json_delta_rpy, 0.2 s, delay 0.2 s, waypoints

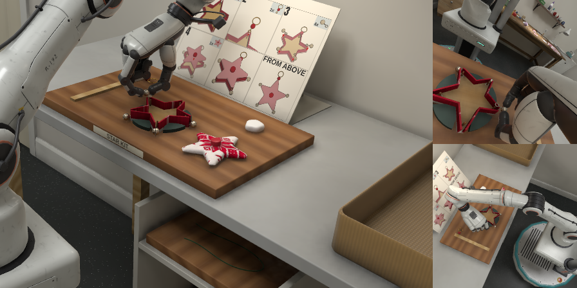R 573 239 47, -6 2 -100, -97 21 6, 1, tips 25 50 154, 26 83 157, 9 63 94, -14 59 84, -31 57 76. Camera -249 -832 656, 62 62 -47, 73 -67 8

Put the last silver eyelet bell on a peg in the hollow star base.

{"arm": {"position": {"x": 0.6, "y": 1.0, "z": -5.4}, "rotation": {"roll": 0.2, "pitch": -0.2, "yaw": 0.2}, "grip": 0.00, "thumb": {"thumb_x": -0.6, "thumb_y": 1.4, "thumb_z": 0.4}, "index": {"index_x": 0.4, "index_y": -2.4, "index_z": -1.0}, "middle": {"middle_x": 0.0, "middle_y": 0.0, "middle_z": -0.1}, "ring": {"ring_x": 0.6, "ring_y": 0.5, "ring_z": 0.2}, "little": {"little_x": 0.7, "little_y": 0.0, "little_z": 0.1}}}
